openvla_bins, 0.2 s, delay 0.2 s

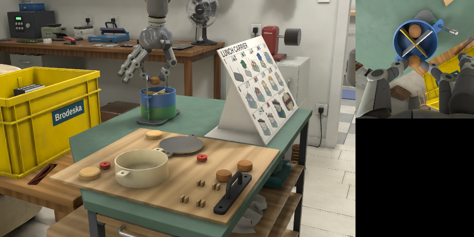R -80 -150 1380, -7 89 45, -93 10 -34, 29, tips 0 -28 176, 30 110 168, 0 24 178, -30 114 166. Base. Camera 415, -2 -95 -30

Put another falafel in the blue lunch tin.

128 137 131 128 128 128 25 128 128 128 128 128 128 128 128 128 128 128 128 128 128 128
